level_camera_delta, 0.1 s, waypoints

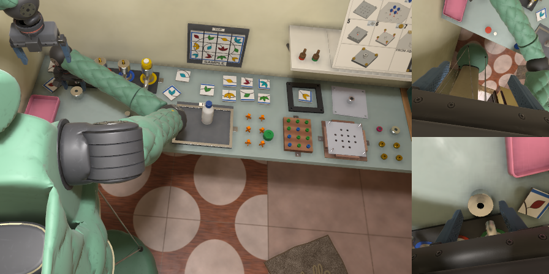R -488 1339 959, 0 100 0, -100 0 7, 68. L -407 853 707, 0 100 0, 99 0 11, 110. Camera 2200, 5 88 48, 100 -6 0

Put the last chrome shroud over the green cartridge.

R499521500500499500500 L500500500500500500500
